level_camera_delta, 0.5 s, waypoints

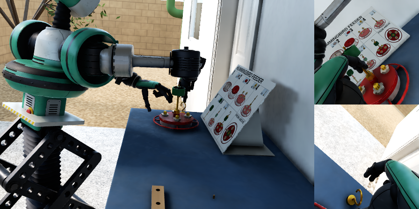R 148 375 1472, -2 100 3, -16 -4 99, 66, tips 15 6 124, 23 88 126, 6 87 125, -10 40 66, -21 39 59. L 35 380 1331, 49 86 -16, -82 51 26, 90, tips 15 6 124, 24 -100 125, 6 -99 125, -10 -40 66, -22 -40 59. Base. Camera 463, 2 27 96, 100 -7 0

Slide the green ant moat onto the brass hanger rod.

R500500500500500500501t500500500m500500500r500500500l501500500 L507502496500495501499t500499500i500499500m501500500r500500499l501501501 B500500500
